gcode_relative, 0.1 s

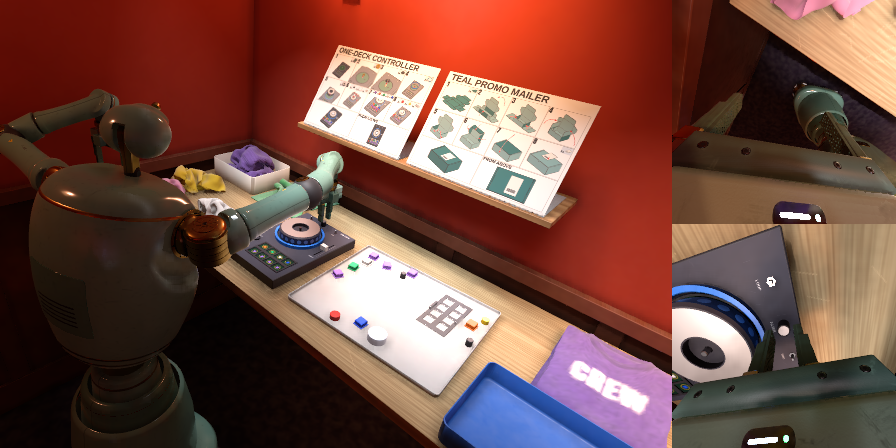R 677 -279 79, 0 0 -100, 95 -33 0, 27. L 366 399 199, 0 1 -100, 0 -100 -1, 110. Base. Camera -576 -835 826, 81 33 -49, 43 -90 11

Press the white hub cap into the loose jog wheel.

T1 G91 G1 X-9.5 Y-7.7 Z7.6 A0.0 B0.0 C-1.0 S26.7
